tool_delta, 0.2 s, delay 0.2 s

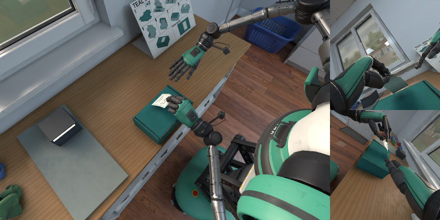R 132 666 543, -13 98 -12, -76 -18 -63, 29, tips 56 104 74, 27 143 96, 4 153 102, -17 145 97, -40 123 85. L 42 599 355, -64 45 63, 37 89 -27, 0, tips 15 -40 124, 24 -50 125, 6 -51 125, -10 -43 56, -22 -42 51. Base. Camera 1545, 3 89 46, 100 -3 0

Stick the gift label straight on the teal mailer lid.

R504507505500500500501m500500500r500500500l500500500 L504503501503499503500t502491497i498506497m500504498r500500500l500500500 B500500500
